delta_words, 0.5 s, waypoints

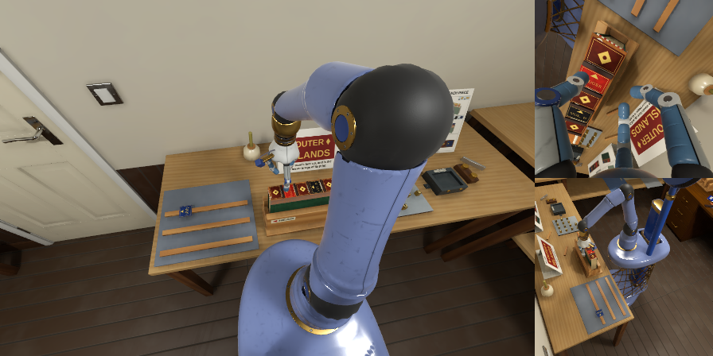R 50 553 426, 1 100 0, -15 1 99, 51, tips 0 -62 147, 16 10 147, -16 10 147. Base. Head -10 54. Camera 1596, 0 81 59, 100 0 0

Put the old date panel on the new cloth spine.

R left 144 down 26 away 1 tipleft 1t500500500i500500500m500500500 B500500500
